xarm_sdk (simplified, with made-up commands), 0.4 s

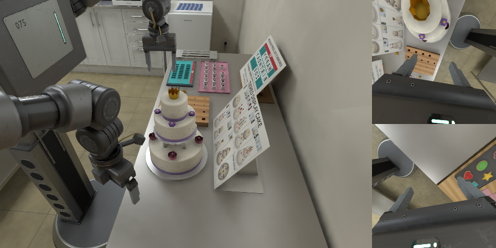R 432 -286 1042, 0 0 -100, 90 -43 0, 110. L 448 144 1183, 0 0 -100, -99 -12 0, 80. Base. Camera 670 -595 1579, -13 74 -66, 98 17 0
right.set_servo_cartesian([431.6, -286.3, 1042.3, 180.0, 0.1, 64.8])
right.set_gripper_position(850)
left.set_servo_cartesian([448.2, 144.2, 1183.0, -179.9, -0.1, -83.0])
left.set_gripper_position(616)
base.move(0.0, 0.0, 0.0)

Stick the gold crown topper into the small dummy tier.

finish()
